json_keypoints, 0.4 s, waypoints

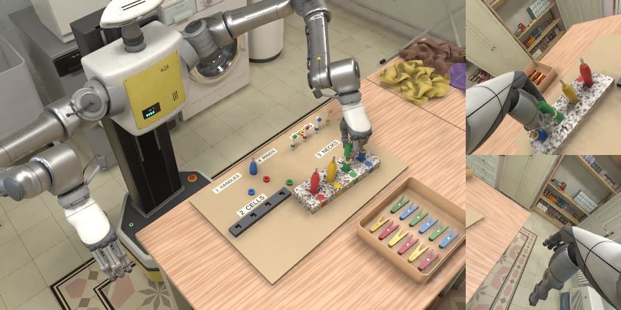R 553 -454 249, 0 0 -100, 98 -17 0, 104, tips 9 -10 133, 25 112 135, 7 113 135, -11 113 131. L 716 256 136, 1 -1 -100, -90 43 -1, 11, tips 15 -31 134, 16 -68 136, 7 -49 67, -11 -46 60. Base. Camera 1128 -572 1076, -51 45 -73, 70 71 -6
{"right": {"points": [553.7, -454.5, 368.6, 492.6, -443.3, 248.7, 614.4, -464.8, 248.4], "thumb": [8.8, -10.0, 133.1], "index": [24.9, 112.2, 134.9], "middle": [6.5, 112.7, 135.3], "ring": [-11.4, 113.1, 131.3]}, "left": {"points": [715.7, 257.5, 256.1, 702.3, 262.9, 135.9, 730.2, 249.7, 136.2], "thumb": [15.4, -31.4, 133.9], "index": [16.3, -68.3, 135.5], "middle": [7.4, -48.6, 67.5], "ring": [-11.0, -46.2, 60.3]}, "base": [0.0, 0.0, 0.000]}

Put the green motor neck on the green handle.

{"right": {"points": [553.4, -453.9, 369.2, 492.2, -442.7, 249.4, 614.0, -464.2, 249.1]}, "left": {"points": [717.2, 258.0, 251.2, 710.2, 261.1, 131.0, 728.3, 252.7, 131.4], "thumb": [15.4, -45.4, 129.9], "index": [18.4, -54.7, 131.6], "middle": [7.3, -48.7, 67.4], "ring": [-11.0, -46.0, 60.0]}}
